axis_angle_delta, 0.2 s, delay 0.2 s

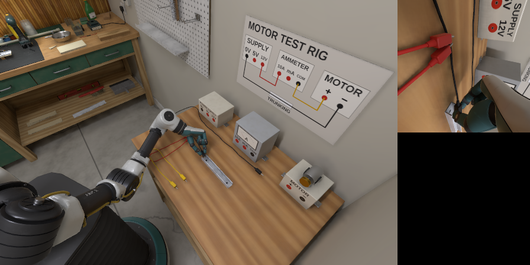R 543 -308 35, -46 -65 -60, 87 -46 -17, 1, tips 21 35 124, 16 57 125, 6 45 63, -11 43 56, -22 42 51. Base. Camera 88 -530 767, 57 30 -76, 43 -90 -3

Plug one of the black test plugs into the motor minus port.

position: -3.5 -6.8 0.0; rotation: -0.28 0.64 -0.72 0.2; gripper: 0.0; thumb: -0.2 1.8 -0.7; index: 0.4 -1.9 -0.8; middle: 0.0 0.0 0.0; ring: 0.0 0.0 0.0; little: 0.0 0.0 0.0
